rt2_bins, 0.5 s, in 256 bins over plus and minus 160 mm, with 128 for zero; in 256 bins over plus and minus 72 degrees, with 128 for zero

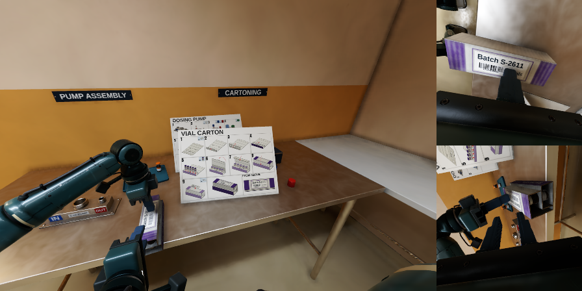R 393 81 111, 94 0 -33, -33 0 -94, 28. L 523 77 77, 1 -10 -99, 100 1 1, 0. Base. Camera 117 -28 460, 87 -28 -41, -31 -95 0

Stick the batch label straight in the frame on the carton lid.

0 126 128 129 128 128 128 190 118 128 121 128 128 128 255 128 128 128
